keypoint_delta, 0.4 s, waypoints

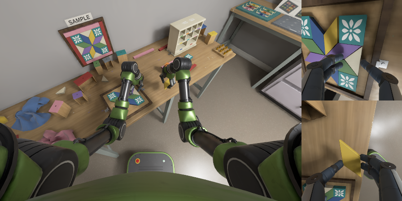R 112 650 512, 0 100 1, 72 0 -69, 37, tips 0 -27 145, 12 26 147, -12 27 146. L -118 712 490, -24 96 -17, 79 30 54, 40, tips 0 29 146, 12 -28 146, -12 -28 147. Base. Head 0 60. Camera 747, 0 87 50, 100 0 0

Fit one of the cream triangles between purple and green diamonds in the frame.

R391509440505499482496499518t500510497i500492498m500493498 L481427505511502503495503509t500500500i500500500m500500500 B500500500 E501500
